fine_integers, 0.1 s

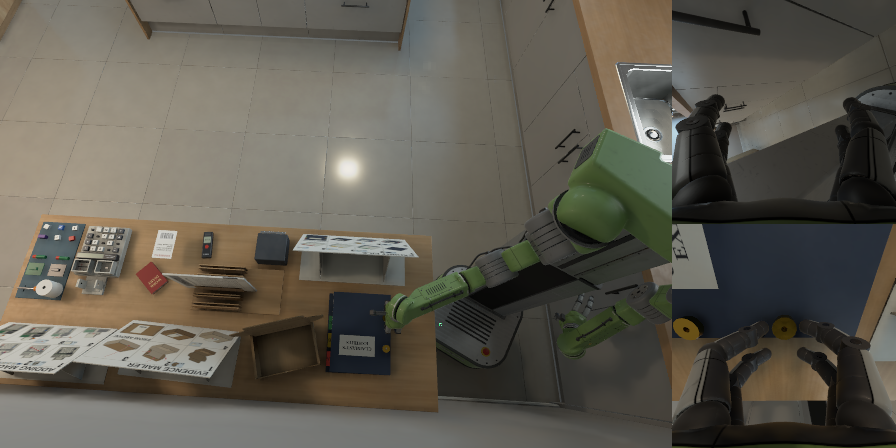R 351 -401 821, 0 0 -100, -87 -49 0, 33, tips 18 -24 146, 18 25 146, -18 23 146, -18 -24 146. L -102 225 698, -81 13 -57, 57 -2 -82, 126, tips 19 74 147, 18 -74 146, -18 -74 147, -18 74 147. Base. Camera 596 -492 2199, -31 -19 -93, -52 85 0
35094,-40097,82095,27110,-15816,-13,3325,1808,-2416,14622,1842,2509,14626,-1842,2345,14597,-1842,-2381,14612,-10186,22458,69821,-16861,-15413,7423,12610,1854,7436,14689,1842,-7435,14615,-1842,-7395,14699,-1842,7386,14685,0,0,0

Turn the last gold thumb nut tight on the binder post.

34473,-40700,82265,30317,-8128,-4,3383,1890,-2494,14621,1842,2491,14631,-1842,2500,14676,-1842,-2353,14587,-10208,22463,69818,-16866,-15410,7436,12610,1853,7425,14693,1842,-7428,14621,-1842,-7388,14704,-1842,7380,14690,3,-6,-1
